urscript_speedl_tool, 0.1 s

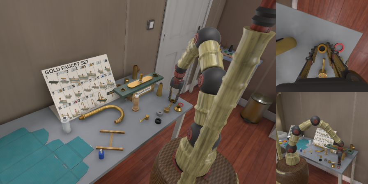R 348 793 1071, 0 100 0, 90 0 -44, 34. Base. Camera 818, 5 57 82, 100 -9 0

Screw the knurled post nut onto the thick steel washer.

speedl(in_tool([0.004, -0.006, -0.064, -0.01, -0.02, -0.01]), a=5)
rq_move(207)
set_base([0.000, 0.000, 0.00])
